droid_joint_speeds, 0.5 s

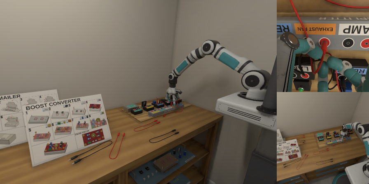R joints 2 54 80 -6 44 -33, 688 -45 84, 1 -8 -100, 82 57 -4, 13, tips 0 -15 133, 112 -36 130, 8 12 132, -8 12 133, -113 -36 129. Torso joints 814. Base. Camera -198 1065 570, 75 -59 -28, -61 -79 4

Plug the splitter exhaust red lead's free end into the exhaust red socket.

[0.00, -0.15, 0.03, 0.01, 0.11, -0.02, 0.69, 0.000, -0.028, 0.002, 0.000, 0.000, 0.000, 0.018, 0.023, 0.001, -0.018, 0.024, 0.001, 0.000, 0.000, 0.002, 0.000, 0.000, 0.000, 0.000]
